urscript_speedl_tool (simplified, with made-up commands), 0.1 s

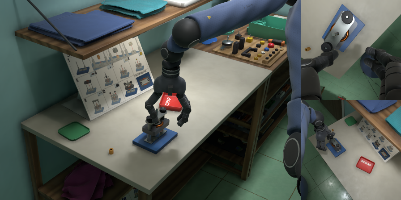R 85 768 1187, -1 100 0, 100 1 -1, 67, tips 0 -43 176, 15 46 178, -15 46 178. Base. Camera 904, 2 50 86, 100 -3 0

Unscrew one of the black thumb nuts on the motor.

speedl(in_tool([0.057, 0.006, 0.003, 0.00, 0.00, 0.00]), a=5)
rq_move(139)
set_thumb([0.000, 0.000, 0.000])
set_index([0.000, 0.000, 0.000])
set_middle([0.000, 0.000, 0.000])
set_base([0.000, 0.000, 0.00])
